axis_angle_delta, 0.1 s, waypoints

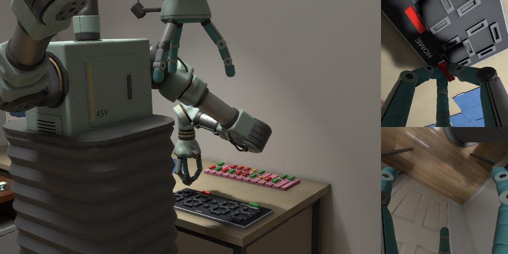R 382 -65 507, 0 0 -100, 0 100 0, 142, tips 0 -82 147, 71 41 147, -71 41 147. L -52 470 63, 0 0 -100, -8 -100 0, 5, tips 0 14 145, 4 -7 143, -5 -7 142. Base. Camera 948 -781 590, -60 77 -21, 79 61 -3

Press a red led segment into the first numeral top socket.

right position: 0.0 -0.1 -0.1; rotation: 0.77 -0.64 0.04 0.1
left position: 0.0 0.0 -1.4; gripper: 4.1; thumb: 0.0 -3.5 -2.6; index: -3.3 2.4 -4.0; middle: 3.2 2.3 -3.8
base: -0.1 0.0 0.0
